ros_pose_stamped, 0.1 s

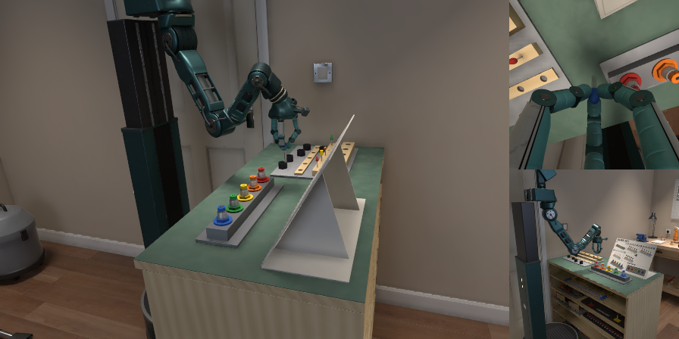R 502 -74 1011, 0 0 -100, -78 -63 0, 7, tips 0 -13 151, 11 6 152, -9 5 152. Base. Camera 905 -1141 1332, -41 85 -33, 91 42 -7
pose: {position: {x: 0.5023, y: -0.0735, z: 1.0110}, orientation: {x: -0.903, y: 0.430, z: 0.000, w: 0.002}}
gripper: {position: 0.0073}
thumb: {thumb_x: 0.0000, thumb_y: -0.0128, thumb_z: 0.1514}
index: {index_x: 0.0111, index_y: 0.0064, index_z: 0.1518}
middle: {middle_x: -0.0089, middle_y: 0.0052, middle_z: 0.1520}
base: {forward: 0.0000, left: 0.0000, turn_left: 0.000}

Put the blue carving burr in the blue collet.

pose: {position: {x: 0.4987, y: -0.1293, z: 1.0129}, orientation: {x: -0.901, y: 0.434, z: 0.000, w: 0.002}}
gripper: {position: 0.0000}
thumb: {thumb_x: 0.0000, thumb_y: -0.0016, thumb_z: 0.1452}
index: {index_x: -0.0044, index_y: -0.0023, index_z: 0.1417}
middle: {middle_x: 0.0064, middle_y: -0.0044, middle_z: 0.1415}
base: {forward: -0.0001, left: 0.0000, turn_left: 0.000}
